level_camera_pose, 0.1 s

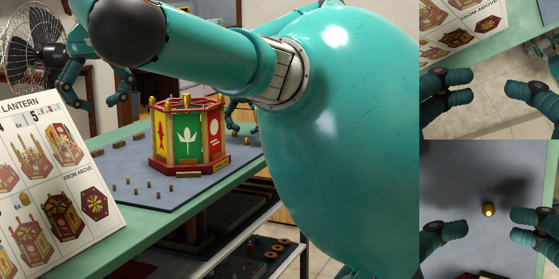R 87 398 1566, 3 100 -2, 84 -3 -54, 40, tips 0 -29 130, 12 28 131, -12 28 131. L -199 195 974, -1 100 0, 85 1 53, 29, tips 0 24 130, 12 -23 131, -12 -23 131. Base. Camera 445, -1 26 97, 100 4 0
R522600641503600498584497446040t500500500i500500500m500500500 L450549493499600500585501553029t500500500i500500500m500500500 B500500500

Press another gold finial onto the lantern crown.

R522603642503600498584497446029t500506500i500495500m500496500 Lt500501500m500499500
